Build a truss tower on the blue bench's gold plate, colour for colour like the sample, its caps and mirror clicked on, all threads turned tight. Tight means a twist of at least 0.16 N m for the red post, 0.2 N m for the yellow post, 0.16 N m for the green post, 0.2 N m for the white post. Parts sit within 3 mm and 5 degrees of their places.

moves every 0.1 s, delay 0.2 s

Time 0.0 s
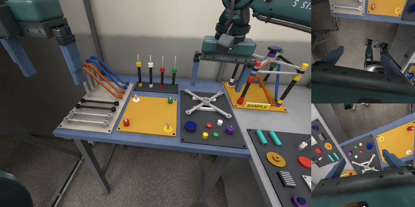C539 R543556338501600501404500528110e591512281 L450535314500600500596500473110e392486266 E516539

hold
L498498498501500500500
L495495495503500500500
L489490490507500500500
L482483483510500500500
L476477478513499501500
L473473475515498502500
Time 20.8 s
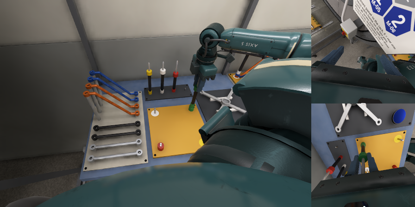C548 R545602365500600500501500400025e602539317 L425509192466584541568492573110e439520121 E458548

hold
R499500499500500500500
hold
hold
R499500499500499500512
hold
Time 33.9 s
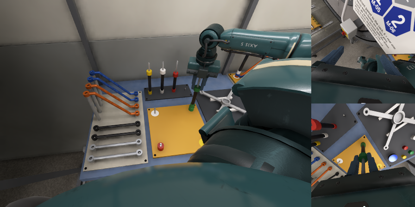C548 R545603365500600500589500454025e602538317 L425509192466584541568492573110e440520121 E458548

R499500498500555500500
R498500498500552500500
R498500498500533500500
R498500498500512500500
hold
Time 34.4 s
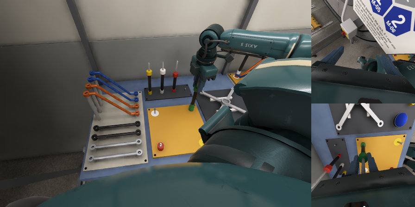C548 R545603365501600500519500402025e602539317 L425509192466584541568492573110e439520121 E458548

hold
R500500500500500500500
hold
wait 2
R499500500500500500512
hold
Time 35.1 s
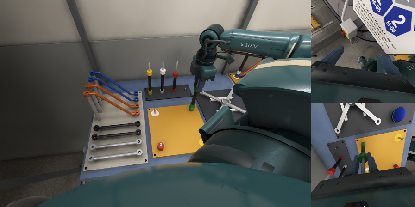C548 R545603365501600500516500401025e602539317 L425509192466584541568492573110e440520121 E458548

hold
hold
R500500500500498500500
R500500499500480500500
R499500499500458500500
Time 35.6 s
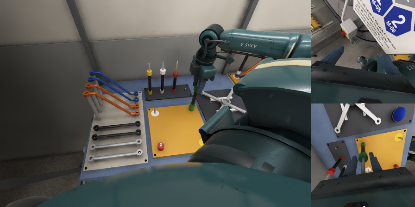C548 R545603365501600500517500401037e602539317 L425509192466584541568492573110e440520121 E458548

R499500499500447500500
R499500500500444500500
R500500500499444500500
R500500500499445500500e499503499
R500500500500444500500
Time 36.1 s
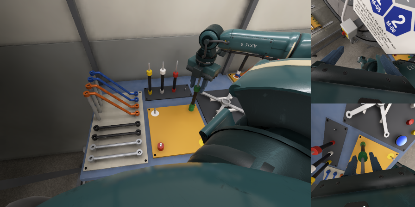C548 R544603364500600500584500445037e602538317 L425509192466584541568492573110e440520121 E458548

R500499500500444500500
R500500500500445500500
R500500500500444500500
R500500500500443500500
R500500500500444500500
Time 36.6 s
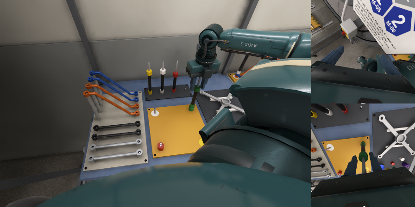C548 R544603364501600500590499544037e602538317 L425509192466584541568492573110e440520121 E458548

R500500500499444500500e499503499
R500500500499445500500
R500500500500444500500
R500500500500444500500
R500500500499444500500
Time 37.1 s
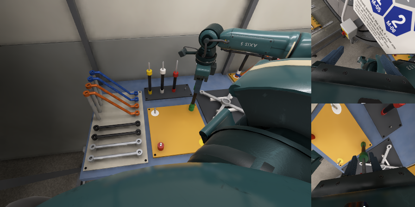C548 R544603364501600500507500600037e602538317 L425509192466584541568492573110e440520121 E458548

R500500500499444500500
R500500500500444500500
R500500500500444500500e501503499 Le500499500
R500500500499444500500
R500500501500445500500
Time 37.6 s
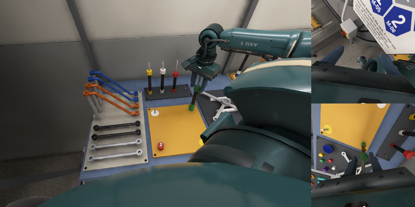C548 R544603364501600500418500557037e602537317 L425509192466584541568492573110e440520121 E458548

R500501500500463500500
R500500500500485500500
hold
hold
R500500500500500500464
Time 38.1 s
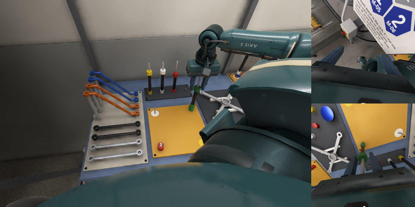C548 R544603364501600500400501495037e602538317 L425509192466584541568492573110e440520121 E458548

hold
hold
hold
R499500500500502500500
R499500500500518500500
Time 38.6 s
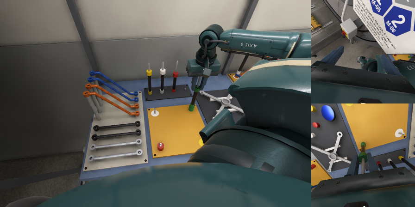C548 R544603364501600500400501495025e602538317 L425509192466584541568492573110e440520121 E458548

R499500500500540500500
R500500500500551500500
R500500500500554500500e499502499
R500500499501555500500
R500500499501555500500
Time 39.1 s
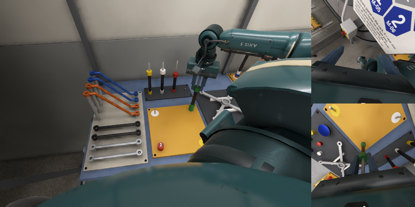C548 R544603365501600500414501551025e602538318 L425509192466584541568492573110e440520121 E458548

R500500499500554500500
R500500499500554500500
R500500499500555500500e499502499
R500500499501555500500
R500500499501554500500
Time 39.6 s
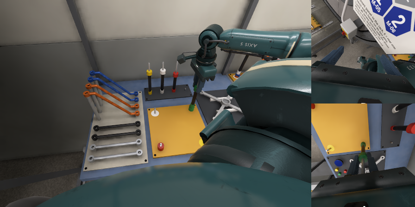C548 R544603365501600500498500600025e602538317 L425509192466584541568492573110e440520121 E458548

R500500499501554500500
R500500498500553500500
R500500498500554500500e500502498
R500500498500555499500
R500500498500554499500
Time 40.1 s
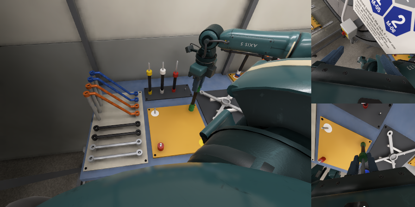C548 R544603365500600500584500555025e602538317 L425509192466584541568492573110e440520121 E458548

R500500498500554499500
R499500498500553499500e499503499
R499500498500554499500
R499500498500554500500
R499500498500555500500
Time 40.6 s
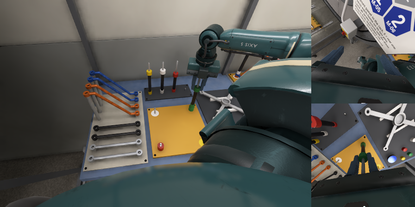C548 R544603365500600500591500459025e602538317 L425509192466584541568492573110e440520121 E458548

R499500498500553500500
R499500498500543500500
R499500498500528500500
R498500499500515500500
R499500499
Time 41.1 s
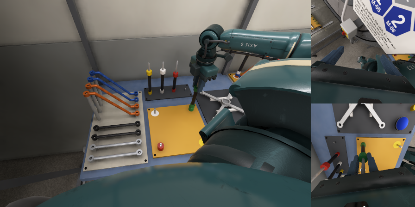C548 R545603365501600500526500403025e602538317 L425509192466584541568492573110e440520121 E458548

hold
hold
R499500499500501500521
hold
hold
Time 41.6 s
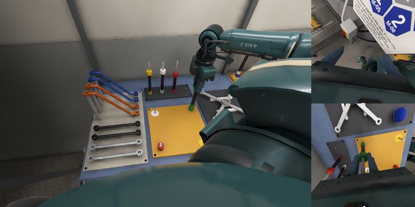C548 R544604365501600500518500402025e602538317 L425509192466584541568492573110e440520121 E458548

hold
R501500500
hold
R500497500
R500489500
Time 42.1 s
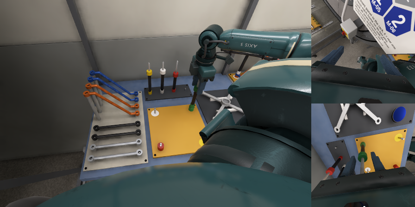C548 R544603364501600500517500401046e602538317 L425509192466584541568492573110e440520121 E458548

R500476501500499500500
R499460502499496500500e498502501
R497449506499489500500e495502506
R493446513500476500500
R490453520500464500500
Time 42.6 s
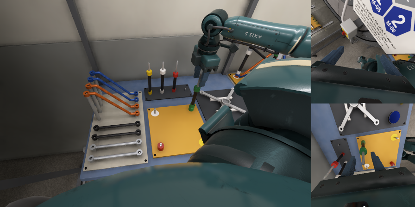C548 R544588366500600500525500403046e601538318 L425510192466584541568492573110e440520121 E458548

R487469524499457500500
R485485527499452500500
R485499528500451500500
R485507528501451501500
R485513528501450501500
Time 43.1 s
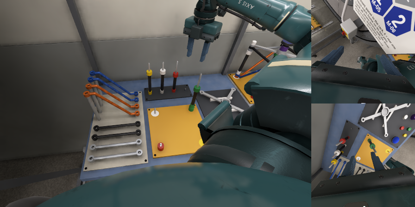C548 R537573378500600499586499449046e591534329 L425510192466584541568492573110e440521121 E458548

R485517527500450501500
R486521527500451500500
R487522526501454500500e479498513
R488520523501459501500e480498512
R490516518501468501500e484499509
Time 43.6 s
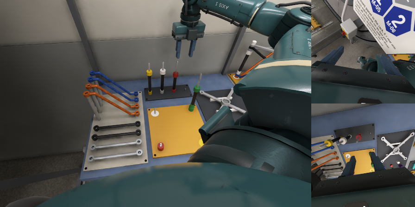C548 R529583393501600499593500537046e580533338 L425510192466584541568492573110e440521121 E458548

R494511512501479501500
R497506507501488500500
R499503503500495500500
R499501501500498500500
hold
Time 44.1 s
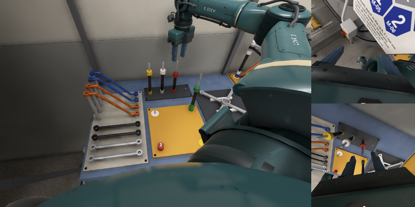C548 R527588399500600499574500567046e574532341 L425509192466584541568492573110e440520121 E458548

hold
hold
R500507500
R500516500
R500528500
R499536500
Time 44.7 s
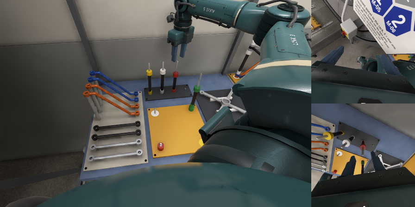C548 R526590399500600500574500568046e574533341 L425509192466584541568492573110e440520121 E458548

R498538500
R499534500
R500525500
R500515500
R499507500
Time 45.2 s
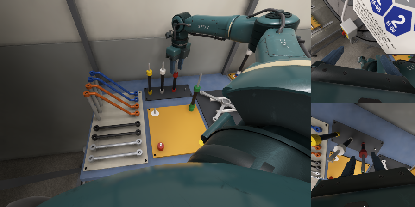C548 R526608399500600499574500568046e572538342 L425509192466584541568492573110e440520121 E458548

hold
R500500500
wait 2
R500500500
R500500500500500500460
R500500500500500500460
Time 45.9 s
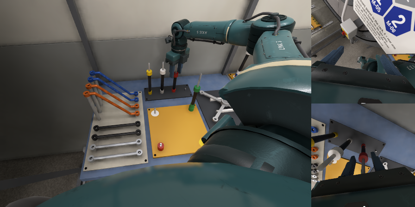C548 R526611399500600500574500568046e572538342 L425509192466584541568492573110e440520121 E458548

R500500500500500500460
hold
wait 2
R500499500
R500494500
R500488499501499500500
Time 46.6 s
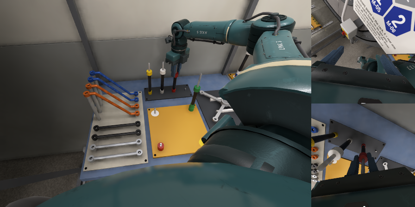C548 R526611399500600500574500568025e572538342 L425509192466584541568492573110e440520121 E458548

R499487496501493501500
R497489491500484501500
R495490483500471500500
R493491476500460500500
R492491472500453500500
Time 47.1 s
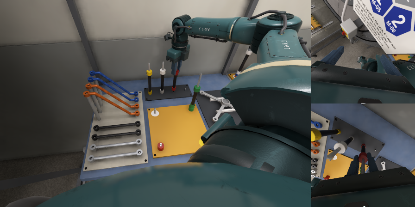C548 R525605396499600500561500579025e575537341 L425509192466584541568492573110e440520121 E458548

R491492471500452500500
R491493471500451500500
R491495470500450500500e509496494 Le501500500
R491495470500450500500
R491494470500450500500
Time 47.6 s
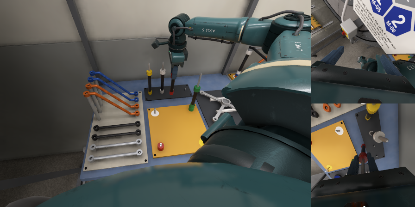C548 R520601381500600501477499597025e581536337 L425509192466584541568492573110e440520121 E458548

R492495471500451500500
R492495471500451500500
R491495471500450499500
R491496471500450499500
R491496471499450500500
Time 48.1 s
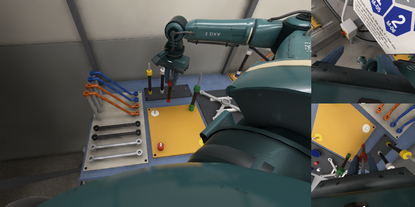C548 R515598365499600501408499540025e584536335 L425509192466584541568492573110e440520121 E458548

R491496471499451500500
R491497471500451500500e498497501
R491498471500451500500e497497502
R492499474500456500500e496497502 Le499501500
R494500479500465500500
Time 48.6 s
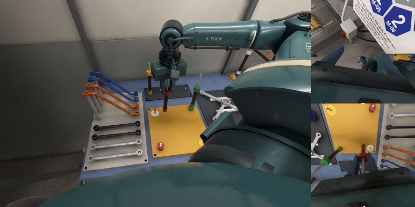C548 R510597349500600500413500450025e584536335 L425510192466584541568492573110e440521121 E458548

R496501487500476500500
R498503492500486500500
R498503496500494500500
R499501498500498500500
R500500500
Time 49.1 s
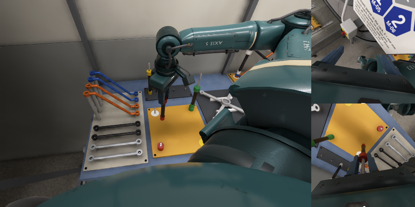C548 R508597341499600500447500415025e583535336 L425509192466584541568492573110e440520121 E458548

hold
hold
B498502500
B492508500
B484517500
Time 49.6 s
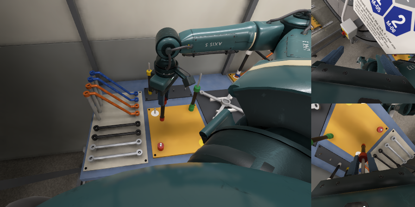C548 R507597341499600500448500415025e583535336 L425509192466584541568492573110e440520120 E458548

B477524500
B472528500
B471529501
B474526501
B481520500
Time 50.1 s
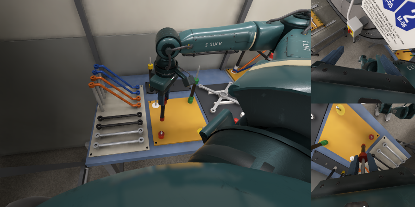C548 R508597341499600500448500415025e583535336 L425509192466584541568492573110e440520121 E458548

B488513500
hold
hold
hold
hold
